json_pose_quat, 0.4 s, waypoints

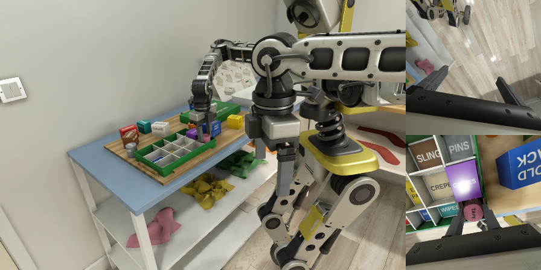R 388 -186 67, 0 0 -100, -76 -65 0, 41. L 305 343 247, 0 0 -100, 0 100 0, 110. Base. Camera 447 716 519, -5 -90 -44, -99 10 -9
{"right": {"position": [0.388, -0.186, 0.067], "rotation": [0.002, 0.909, -0.418, 0.000], "gripper": 0.041}, "left": {"position": [0.305, 0.343, 0.247], "rotation": [0.000, 0.000, 1.000, 0.000], "gripper": 0.110}, "base": [0.000, 0.000, 0.000]}

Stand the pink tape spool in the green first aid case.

{"right": {"gripper": 0.052}}
